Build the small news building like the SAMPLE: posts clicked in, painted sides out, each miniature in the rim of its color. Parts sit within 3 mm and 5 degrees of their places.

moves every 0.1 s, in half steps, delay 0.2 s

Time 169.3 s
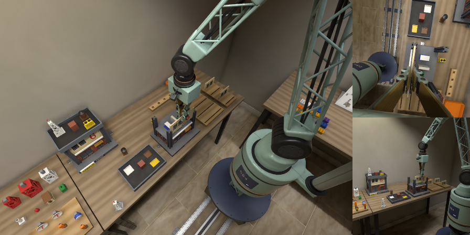C554 R508683382501600500430501572004e573505357

R500522500
R500516500
R500508500
hold
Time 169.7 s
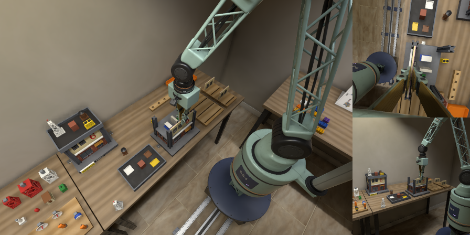C554 R508689382501600500430501572004e568507358

hold
hold
R500500500500500500518
hold
hold
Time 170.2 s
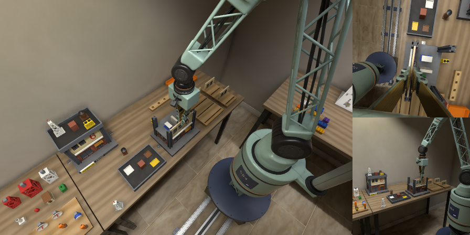C554 R508690382501600500430501572004e568507359

hold
hold
hold
hold
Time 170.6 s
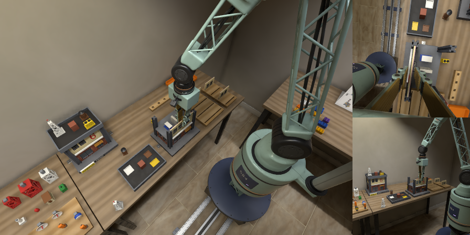C554 R508690382501600500430500572024e568507359

hold
R500488500
R500472500500500500506
R502448500
R504436504
R520438520
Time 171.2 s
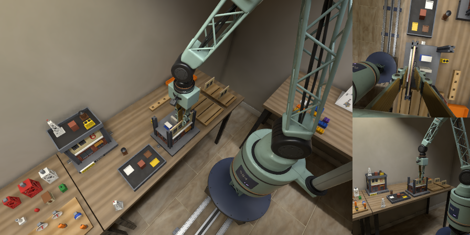C554 R508686382500600500430500572024e573505357

R535456541
R559482567
R574502584
R584516594
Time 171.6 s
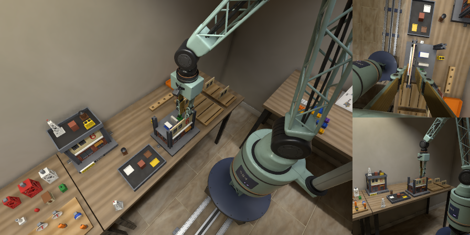C554 R513675388500600499430500572030e585502356

R584522594
R582526592
R580526592
R580524588
